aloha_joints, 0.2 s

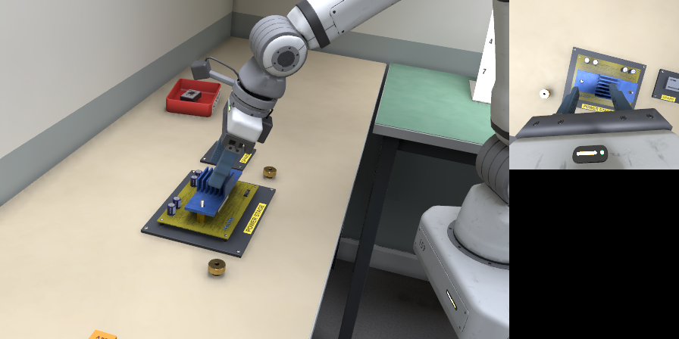R joints -7 14 111 -11 37 15, 586 36 103, 32 -7 -94, -3 -100 7, 57. Torso joints 366. Base. Camera 620 831 540, -10 -87 -48, -99 6 9
[-0.115, 0.243, 1.939, -0.185, 0.649, 0.267, 0.52, 0.366, 0.000, 0.000, 0.000]

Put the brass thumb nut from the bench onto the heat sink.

[-0.172, 0.300, 1.854, -0.066, 0.768, -0.218, 0.35, 0.366, 0.000, 0.000, 0.000]
